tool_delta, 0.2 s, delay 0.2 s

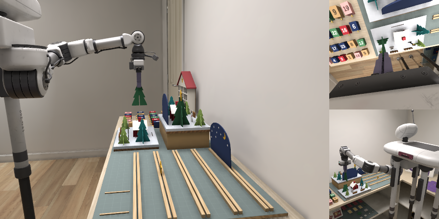R -128 76 1130, 0 100 -1, 14 0 -99, 3. Base. Camera 334, 0 17 98, 100 1 0

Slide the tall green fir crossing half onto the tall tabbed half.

R499490527501500500497 B500500500
